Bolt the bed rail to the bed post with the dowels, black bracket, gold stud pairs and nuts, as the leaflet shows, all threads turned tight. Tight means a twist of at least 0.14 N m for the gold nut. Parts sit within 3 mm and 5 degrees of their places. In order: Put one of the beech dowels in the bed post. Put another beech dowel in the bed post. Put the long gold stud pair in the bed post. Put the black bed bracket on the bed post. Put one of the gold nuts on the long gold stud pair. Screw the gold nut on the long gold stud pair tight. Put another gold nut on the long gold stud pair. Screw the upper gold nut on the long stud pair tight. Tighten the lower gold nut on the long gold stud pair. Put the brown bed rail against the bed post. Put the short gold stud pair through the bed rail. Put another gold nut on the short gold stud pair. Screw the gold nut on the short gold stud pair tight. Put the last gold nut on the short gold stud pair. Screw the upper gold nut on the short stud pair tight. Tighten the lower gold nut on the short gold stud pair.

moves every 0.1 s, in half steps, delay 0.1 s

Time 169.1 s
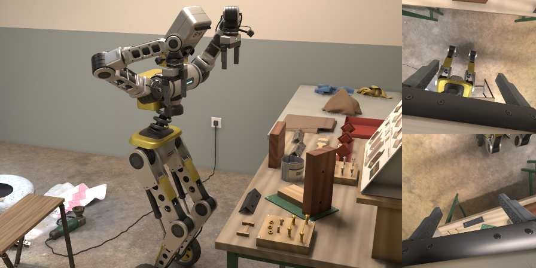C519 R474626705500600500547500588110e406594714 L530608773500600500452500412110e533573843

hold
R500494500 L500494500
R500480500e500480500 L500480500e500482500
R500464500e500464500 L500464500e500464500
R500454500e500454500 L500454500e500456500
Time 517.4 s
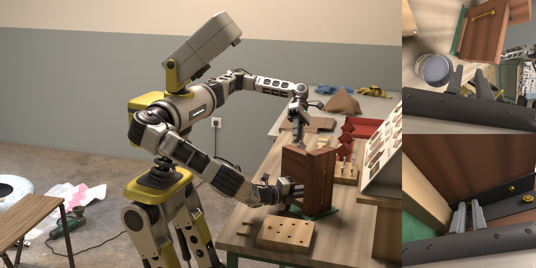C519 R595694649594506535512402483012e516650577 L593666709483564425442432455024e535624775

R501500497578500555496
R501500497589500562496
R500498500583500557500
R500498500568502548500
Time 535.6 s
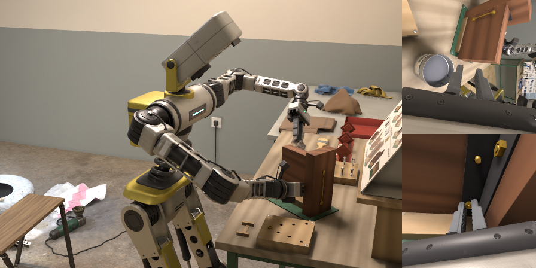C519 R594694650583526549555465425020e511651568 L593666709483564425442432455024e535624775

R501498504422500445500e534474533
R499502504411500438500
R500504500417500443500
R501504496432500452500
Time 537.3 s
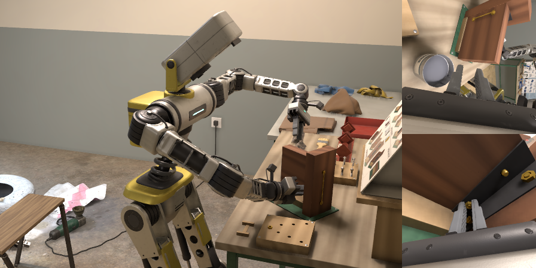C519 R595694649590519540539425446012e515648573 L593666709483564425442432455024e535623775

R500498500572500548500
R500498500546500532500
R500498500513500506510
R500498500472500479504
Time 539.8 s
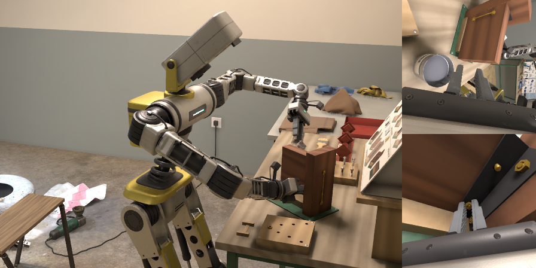C519 R595693649588521542544434439014e514648571 L593666709483564425442432455024e535624775

hold
hold
R496500499
R491498497
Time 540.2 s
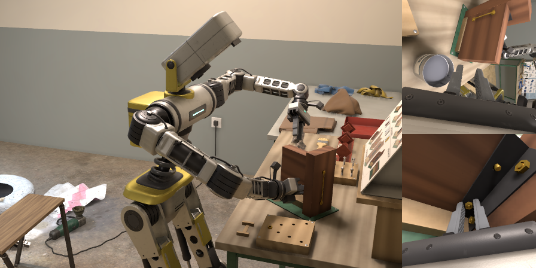C519 R595693649588521542544433440018e514648571 L593666709483564425442432455024e535624775

R480494496
R466486498
R462484500
R467484502
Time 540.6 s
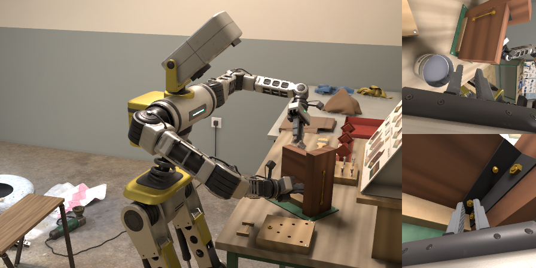C519 R590691648589521542544433440018e513647569 L593666709483564425442432455024e535624775

R480488502
hold
hold
hold
hold
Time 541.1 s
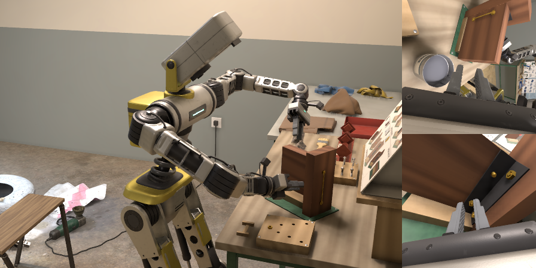C519 R586689649589521542544433440018e512646566 L593666709483564425442432455024e535624775

hold
R499500503
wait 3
R488500483509508514503
R476500464521516531500
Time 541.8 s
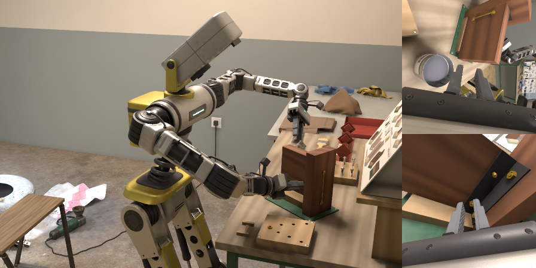C519 R586689649589521542544433440018e512646567 L593666709483564425442432455024e535624775

R465496444532528547500e483458459
R458492434540538559500
R454492435541546562500
R455492439540550561500
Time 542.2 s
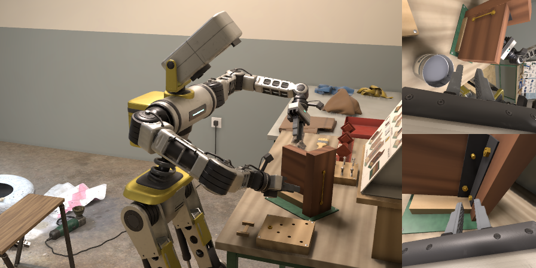C519 R579689638586541531547463420021e508638559 L593666709483564425442432455024e535624775

R458492442538556559500
R459492444535562556500
R458494446529568552500
R458496446526572548500
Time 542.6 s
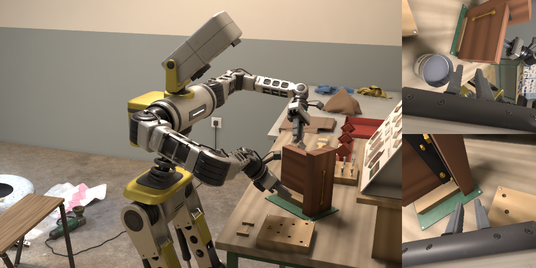C519 R570687626570569515517504401021e505630553 L593666709483564425442432455024e535624775

R460498446521576546500
R460502446515580541500
R460508448512582536500
R461514450507582534500
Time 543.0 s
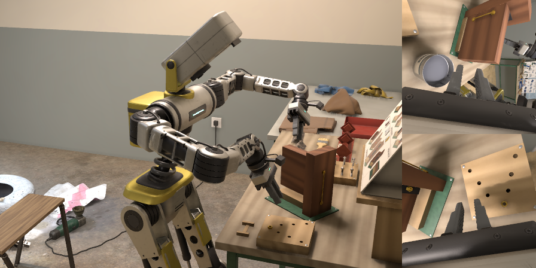C519 R561686614546589495459516410021e504628552 L593666709483564425442432455024e535624775

R466528452501578529500e513510513
R471538457497570524500
R481540468497548516500
R491534484498524507500
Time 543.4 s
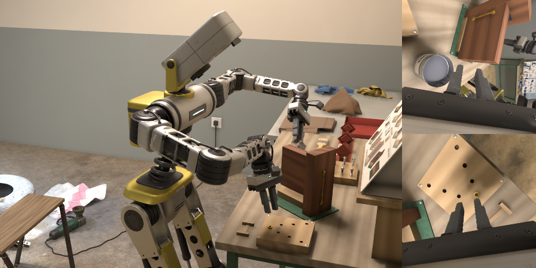C519 R554692604518596478415504448021e506630554 L593666709483564425442432455024e535623775

R498520492
hold
hold
hold
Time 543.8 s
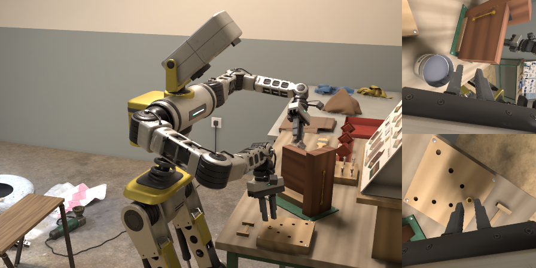C519 R552696602513596476410501457021e506633555 L593666709483564425442432455024e535623775

R499512498499498503500
R501524497
R501530497
R501524496500498500500
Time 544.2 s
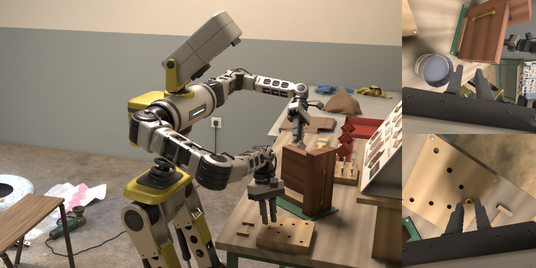C519 R553700601512596475410500456021e506634555 L593666709483564425442432455024e535623775

R499514498
hold
R500500500
R500500500500500500487
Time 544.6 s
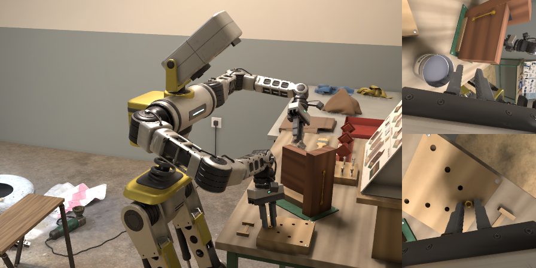C519 R552702601512596475410500456021e506636556 L593666709483564425442432455024e535623775

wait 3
R500500500500500500496
hold
hold
R497482505501498497500
R494460514501496491500
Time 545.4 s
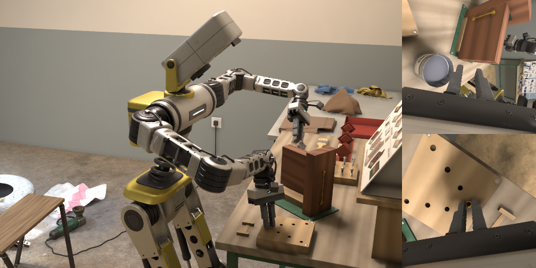C519 R552702601512596475410500456012e506636556 L593666709483564425442432455024e535623775

R489432537507488475500
R489414562513478456500
R502416579518470439500
R519428586521464428500
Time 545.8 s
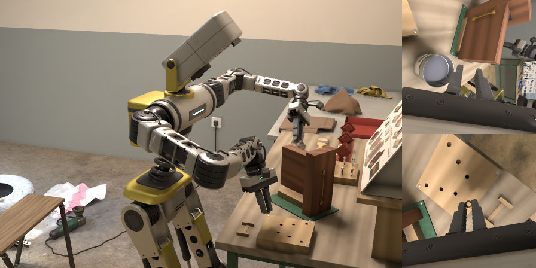C519 R550689608531593482417518448012e504631552 L593666709483564425442432455024e535623775

R536446585521464422500
R544458578519464421500
R552470570517468423500
R556476562516470426500
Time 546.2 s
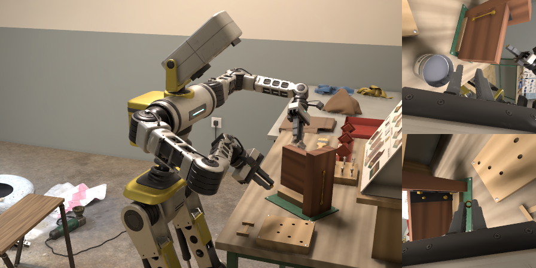C519 R557676626577563509455564437012e500637551 L593666709483564425442432455024e535623775

R561484554513474429500e480572515
R572494546510478434500e490570526
R583502543510480438500e498572540
R592508538508482447500e513566555
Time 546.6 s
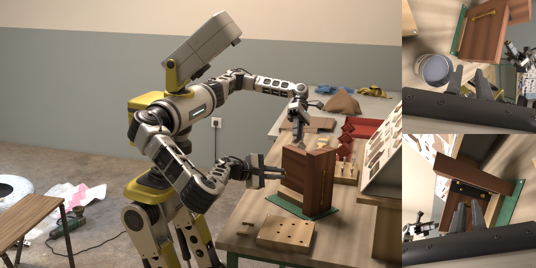C519 R570672638594515530506581441012e497651554 L593666709483564425442432455024e535624775

R598516536506486458500e530552566
R581514529502492474500
R551510521501498489500
R525506511
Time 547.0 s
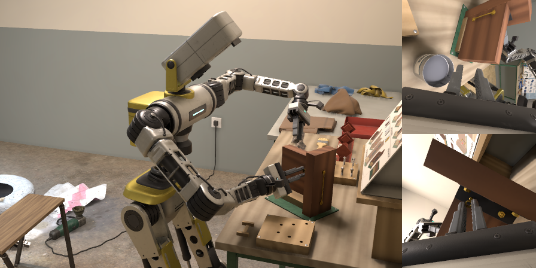C519 R589674646590484540537577448012e501662566 L593666709483564425442432455024e535624775

hold
hold
hold
hold
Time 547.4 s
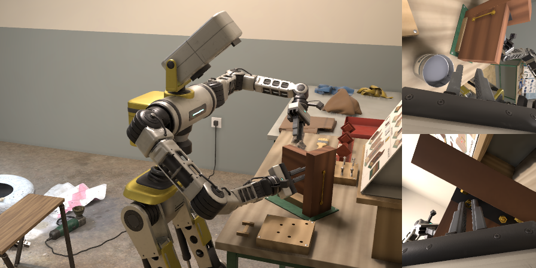C519 R592674648590483539537577448012e503663569 L593666709483564425442432455024e535624775

hold
R502500499
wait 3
R503500501
R506500504502500499500
R509498508504500501500
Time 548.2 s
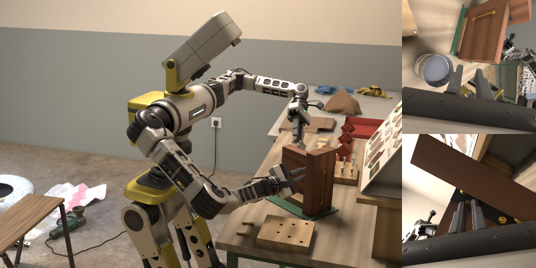C519 R592674648590483539537577448012e503663569 L593666709483564425442432455024e535624775

R509500508508500506500
R508500504525500519500
R505500503544500532500
R505500503559500540500e495508504
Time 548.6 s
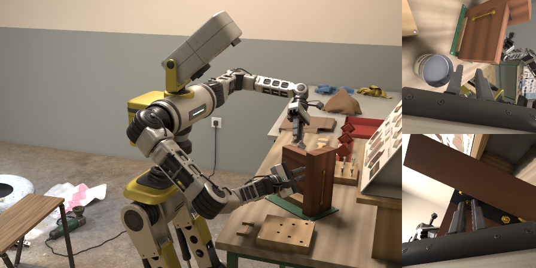C519 R594674649591485538532583455012e504664571 L593666709483564425442432455024e535624775

R505500503567500546500
R505500503568500549500
R505500503568498548500
R503500501556498537500
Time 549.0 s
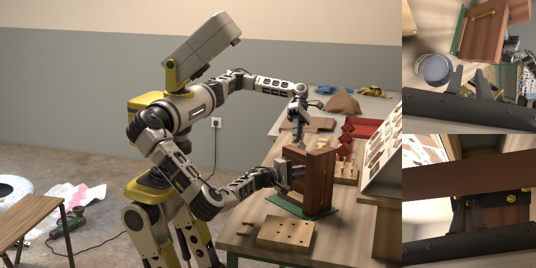C519 R593674649594500534501600498012e502665571 L592666709483564425442432455024e535623775

R500500500538500528500e500496494
R497502499519500515500
R497502497508500504500
hold
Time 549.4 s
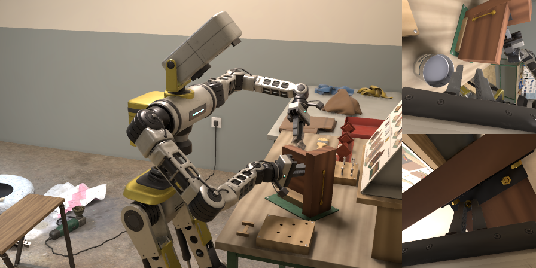C519 R594673649593509535480594527012e501665570 L593666709483564425442432455024e535624776

hold
hold
R500502500
R504502501
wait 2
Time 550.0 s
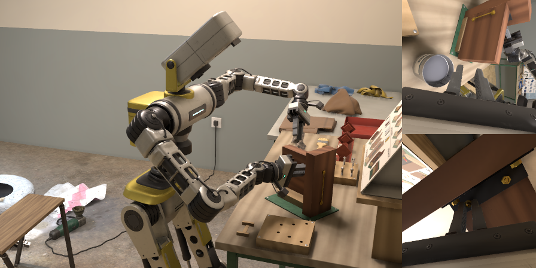C519 R594673649593509536480594528012e501666570 L593666709483564425442432455024e535624775

hold
R504502501495500497510
R503502503471500482506
R502502506444500461500e507498508
R497502505422500445500
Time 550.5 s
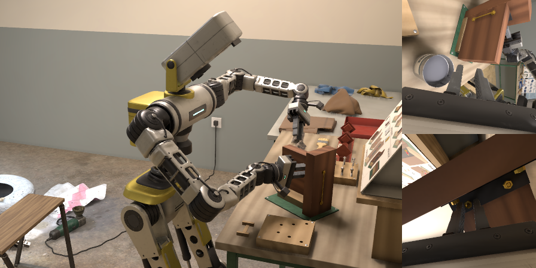C519 R594674649594505535489598514018e502666571 L593666709483564425442432455024e535624775

R498502501413500438500e509492503
R501502497418500442500
R503498495434500452500
R501498497462500472500
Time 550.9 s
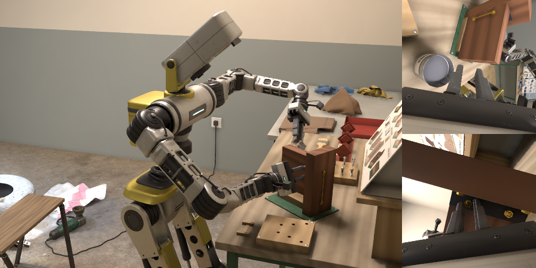C519 R594674649592486537531585457018e504664571 L593666709483564425442432455024e535623775

R501498497491500492491
R500498500527500519500e497502499
R500500500557500541500
R500500500578500555496
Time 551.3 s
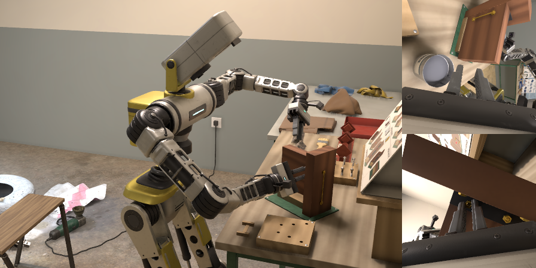C519 R594674649592486537529587459012e504664571 L593666709483564425442432455024e535623775

R500500500589500562496e491508497
R500500500583500557500
R500500500567500546500
R500500500538500528500
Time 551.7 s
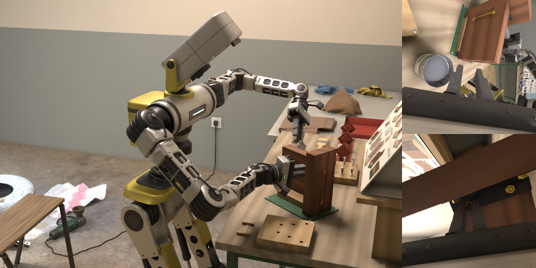C519 R594673649594506534488598517012e502665571 L593666709483564425442432455024e535624775

R500500500508500506510
R499502503473500481506
R497502505443500459500e504500505
R497502503423500445500
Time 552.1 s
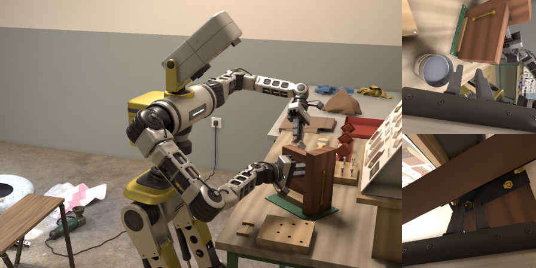C519 R594674649594505534489598514018e502666571 L593666709483564425442432455024e535624775

R500502500413500438500
R501502497418500442500e512486498
R503498497432500452500
R503496497460500473500
